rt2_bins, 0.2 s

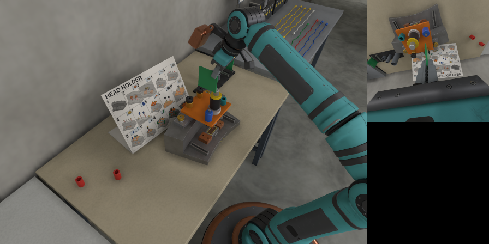R 462 113 410, 30 19 -94, -56 83 -1, 4. Base. Camera -211 488 949, 65 -24 -72, -35 -94 1

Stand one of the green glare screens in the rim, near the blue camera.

0 106 143 100 128 128 128 254 128 128 128
